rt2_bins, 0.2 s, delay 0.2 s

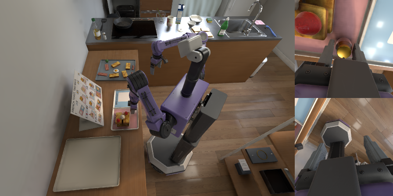R 379 -191 278, 0 0 -100, 0 -100 0, 94. L 398 110 29, 12 9 -99, 62 -78 0, 46. Base. Camera -46 565 1044, 33 -50 -80, -82 -57 2

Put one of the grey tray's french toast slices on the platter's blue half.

0 128 128 128 128 128 128 0 128 130 156 128 128 130 130 128 128 128
